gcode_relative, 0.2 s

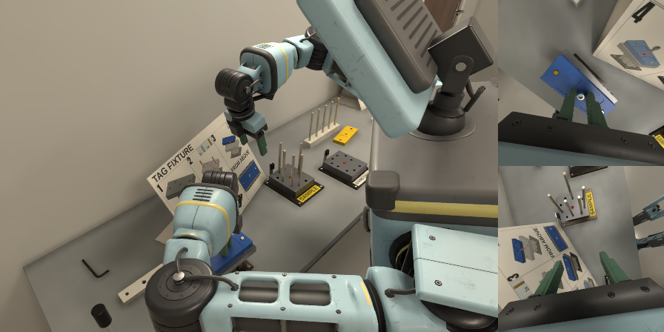R 423 -195 276, -13 -25 -96, -89 46 0, 68. L 424 43 110, 0 1 -100, 6 -100 -1, 21. Base. Camera 174 525 787, 27 -74 -61, -95 -33 -3

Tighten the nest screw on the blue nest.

T2 G91 G1 X0.6 Y0.3 Z-0.5 A0.0 B-0.1 C23.1 S20.8
